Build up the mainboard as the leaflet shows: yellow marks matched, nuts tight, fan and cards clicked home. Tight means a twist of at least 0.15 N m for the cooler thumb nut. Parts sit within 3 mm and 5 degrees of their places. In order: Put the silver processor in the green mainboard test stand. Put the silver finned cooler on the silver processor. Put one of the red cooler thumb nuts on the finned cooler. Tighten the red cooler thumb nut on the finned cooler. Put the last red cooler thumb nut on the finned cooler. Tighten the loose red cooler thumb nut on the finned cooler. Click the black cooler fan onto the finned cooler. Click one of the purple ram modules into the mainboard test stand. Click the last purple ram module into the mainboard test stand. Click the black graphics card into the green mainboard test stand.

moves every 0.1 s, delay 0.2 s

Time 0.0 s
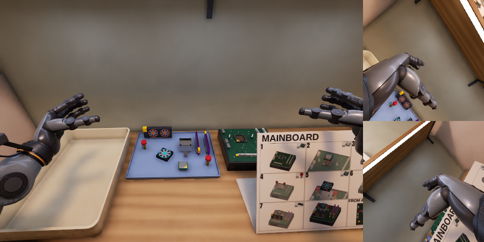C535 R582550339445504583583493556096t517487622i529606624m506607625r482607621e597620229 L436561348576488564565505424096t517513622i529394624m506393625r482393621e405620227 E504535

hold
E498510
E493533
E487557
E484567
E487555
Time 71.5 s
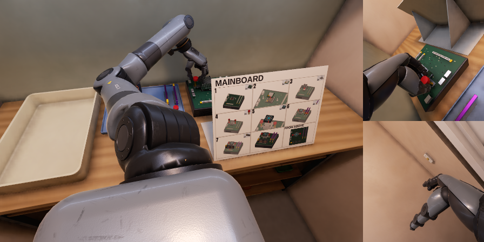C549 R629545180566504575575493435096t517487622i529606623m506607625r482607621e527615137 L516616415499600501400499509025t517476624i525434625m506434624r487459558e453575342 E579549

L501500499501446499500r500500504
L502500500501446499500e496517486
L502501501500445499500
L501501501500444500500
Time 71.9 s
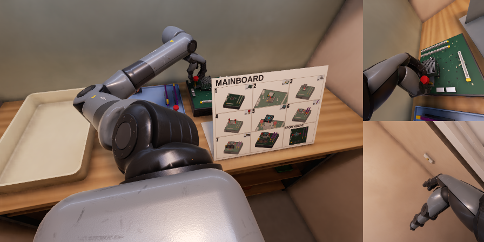C549 R629545180566504575575493435096t517487622i529606623m506607625r482607621e527614137 L516616415499600500425499434030t517477624i526430625m506430624r487460565e443581331 E579549

L500500501500443501500
L501500501500442501500e530505522
L500500501500442501500t499498500i500502500m500501500
L499499501501449501500t499495500i500505500m500505500e539504523
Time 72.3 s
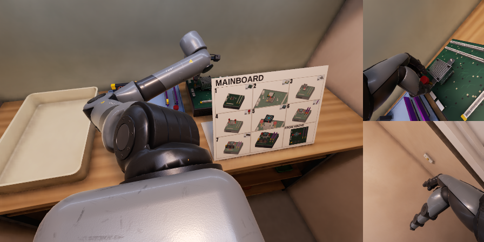C549 R629545180566504575575493435096t517487622i529606624m506607625r482607621e527614137 L517616415501600499498499400030t517477624i526430625m506430624r487460566e449588332 E579549

L500499500500459502500t500495500
R500500500 L499499500500471502500t500495500i500505500m500505500
L499500500500482501500t500496500i500505500m500505500
L499500500499491501500t500501500i500505500m500505500
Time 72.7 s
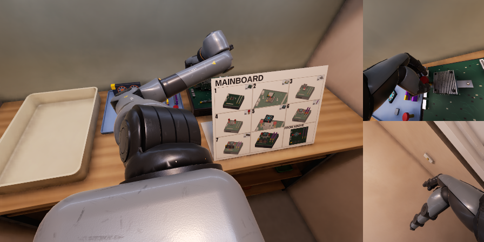C549 R629545180566504575575493435096t517487622i529606623m506607625r482607621e527614137 L517616416501600501571500430021t517472624i525435625m506434624r487460566e466590342 E579549

Lt501498500i500501500m500501500
L499500500500499500500t501490497i500503498m500503498r500500499
Lt502482495i500506498m500506497r500500497
L500500499500500500500t502479493i499508497m500508496
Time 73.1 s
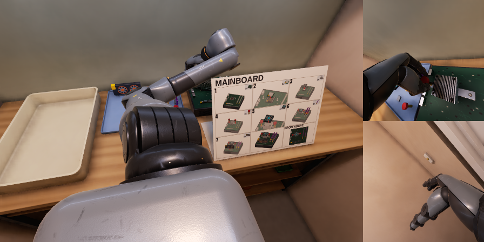C549 R629545180566504575575493435096t517487622i529606624m506607625r482607621e527615137 L516616416500600500579500439019t516473624i525438625m506437625r487460566e469591343 E579549

L500499500500504500500t502481494r500500497
L500499500500510500500i499509497r500500497
L500499500500519500500m500508497e480493495
L500499500500529500500r500500497
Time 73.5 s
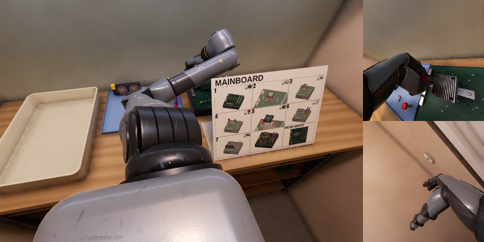C549 R629545180566504575575493435096t517487622i529606623m506607625r482607621e527615137 L516616416500600500576500435016t516470623i525438624m506437624r487460563e467591342 E579549

L500499500500542500500
L500499500500552500500r500499497
L500499500500557500500e461489477
L501500500500559500500
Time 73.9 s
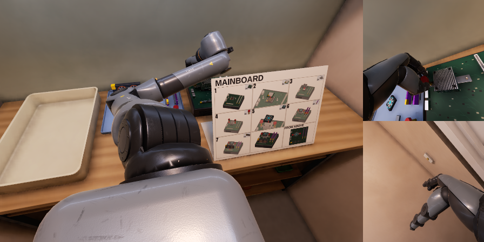C549 R629545180566504575575493435096t517487622i529606623m506607625r482607621e527614137 L517616415500600500544500410016t516470623i525438624m506437624r487460560e457588338 E579549

R500500500 L500500500501557500500r500499499
L500499500500554499500
L500500501500553499500
L500500501500553499500
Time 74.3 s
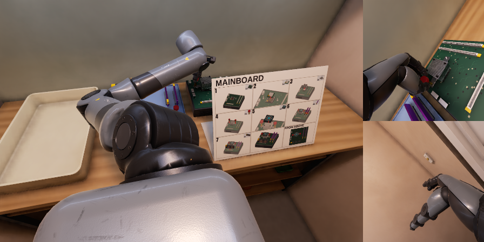C549 R629545180566504575575493435096t517487622i529606624m506607625r482607621e527615137 L517616415499600500461499408016t517470623i525438624m506437624r487458558e444583330 E579549

L500500501500554499500
R500500501 L501500501500557500500
L501500501500554500500
L501500501499545499500
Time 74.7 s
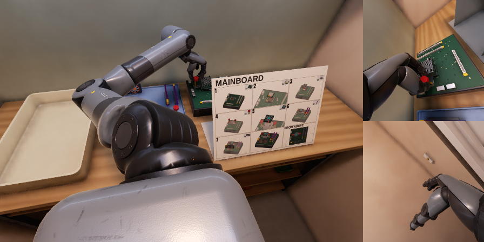C549 R629545180566504575575493435096t517487622i529606623m506607625r482607621e527615137 L516616415499600501407499464016t517470623i525438624m506437624r487458557e445577335 E579549

L501499501499534499500t500490498i500505499m500504499
L502499501500522500500t500499500i500501500m500501500
L502499501500510500500t500501500i500499500m500499500
L501500501500499500500t499501500i500499500m500498500
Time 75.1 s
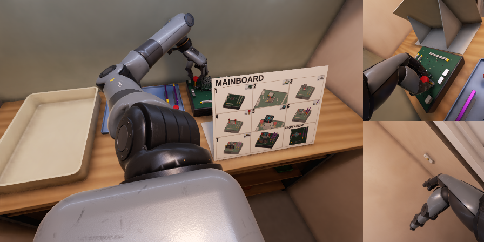C549 R629545179566504575575493435096t517487622i529606624m506607625r482607621e527615137 L516616415500600501405500530016t517471623i525438624m506437624r487458557e458573346 E579549

L501500501500487500500t499501500i500498500m500497500
L501500500500475500500t499502500i500497500m500497500
L500500499500463500500t499504499i501494500m500495500r500501503e470507479
L500500499500452500500r500501505
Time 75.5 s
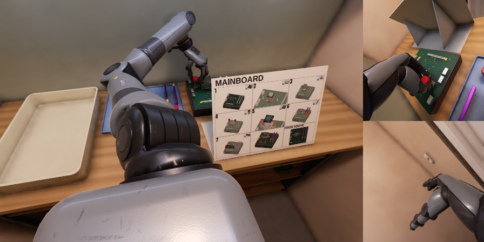C549 R629545179566504575575493435096t517487622i529606623m506607625r482607621e527614137 L516616415500600501405499530021t517474624i525436625m506435624r487458557e458573346 E579549

R500500500 L499500499500446499500m500497500r500501505e472517470
L500500500501445499500t500500501r500501505e481521473
L501500500501446499500t500499500r500501505
L501500500500447499500
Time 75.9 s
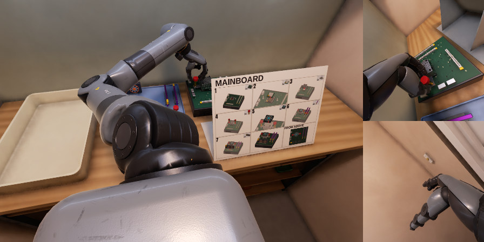C549 R629545180566504575575493435096t517487622i529606623m506607625r482607621e527615137 L516616415499600500407499464030t517477623i526430625m506431624r487459562e445578335 E579549

L501500500500447500500
L501501501501445500500
L501501501501443500500
L501500501500442501500e533506524
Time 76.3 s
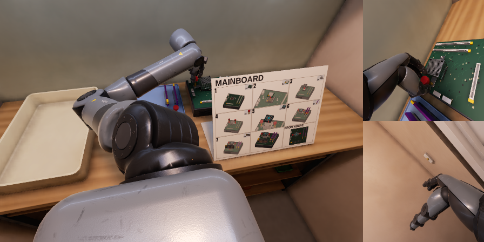C549 R629545180566504575575493435096t517487622i529606623m506607625r482607621e527615137 L517616415500600499462499408029t517476623i526430625m506430624r487460566e444584330 E579549

L501500501500443501500t500498500i500503500m500503500
L500499501500451501500t500496500i500505500m500505500e539503523
L500499500500462501500i500505500
L499499500499474502500t500497500i500505500m500505500
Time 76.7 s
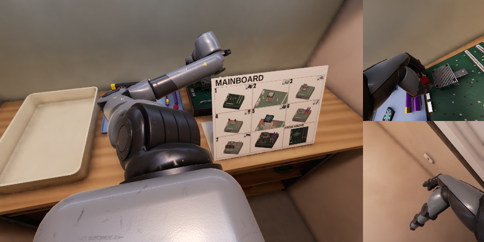C549 R629545180566504575575493435096t517487622i529606623m506607625r482607621e527614137 L517616416502600500545500411029t517476623i526431625m506431624r487460567e457588338 E579549

L499500500499485501500t500497500i500505500m500500501
R500500499 L499500500500497501500t500497500i500505500m500499500
L500500499500508501500t500501500
L500500499500521500500t501495499i500503499m500505498r500500499
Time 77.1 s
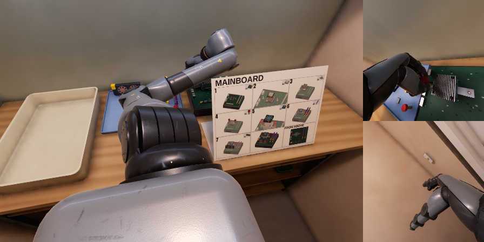C549 R629545180566504575575493435096t517487622i529606623m506607625r482607621e527615137 L517616416501600501577500437020t517472623i525437625m506435625r487460567e467590343 E579549

L500501499499532500500t501489497i500506497m500508497r500500497e470493488
L500500499499544500500t501486496i499507497m500508497
L500500499500554500500t501485496i499508498m500507498r500500497
L500500499501558500500t501484495m500508497r500500497e461489477
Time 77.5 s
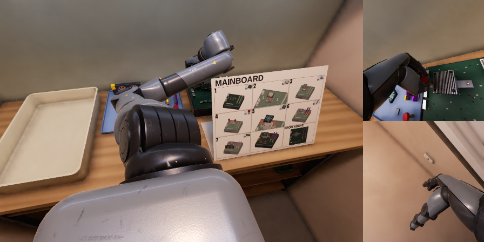C549 R629545180566504575575493435096t517487622i529606623m506607625r482607621e527615137 L517616416500600500557500418017t517471623i525438625m506436624r487460565e460588340 E579549

L499500499500558500500i499508497r500500497
L499500500500556500500r500500497
L499500500500554499500t500484495r500500497
L499500501500553499500
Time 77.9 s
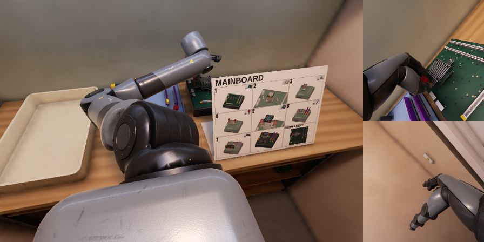C549 R629545180566504575575493435096t517487622i529606623m506607625r482607621e527614137 L517616415499600499467499406015t518470623i525439624m506437624r487460561e443582331 E579549

L499500501500552499500
L499500502500552500500r500499499
L500500502500554500500
R500500502 L499500502500551499500
